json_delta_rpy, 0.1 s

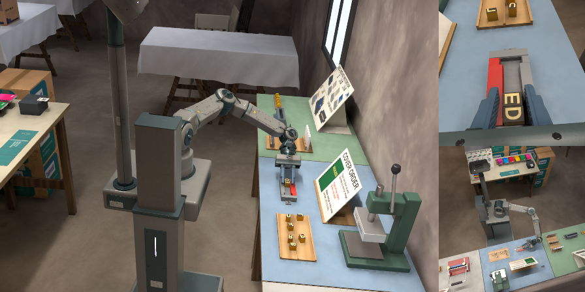R 291 -454 38, -81 -8 -59, -10 100 0, 32. Base. Camera -1305 -346 1107, 86 11 -50, 16 -99 6

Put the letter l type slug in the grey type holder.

{"arm": {"position": {"x": 1.5, "y": 0.2, "z": 5.8}, "grip": 0.35}}
